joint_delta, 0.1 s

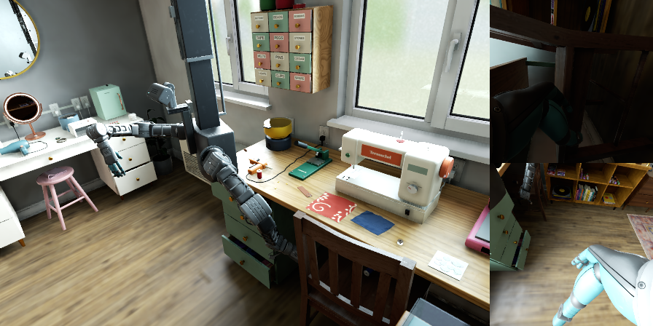R joints 93 32 -70 86 109 -107 -19, 479 -128 902, -28 -40 -87, 3 90 -43, 96, tips 15 -12 123, 21 106 124, 4 106 125, -13 107 122. L joints 132 101 116 103 -152 64 -24, -292 539 443, -74 -9 -66, 18 -98 -8, 28, tips 15 -17 125, 15 -77 126, 6 -44 75, -10 -40 66. Torso joints 86. Base. Camera 308 1461 1616, -28 -84 -47, -93 36 -9

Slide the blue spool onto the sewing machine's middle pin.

Ri500500500r500500500 L477481485534494502546501t500500500i500500500m500500500r500500500 B500500500
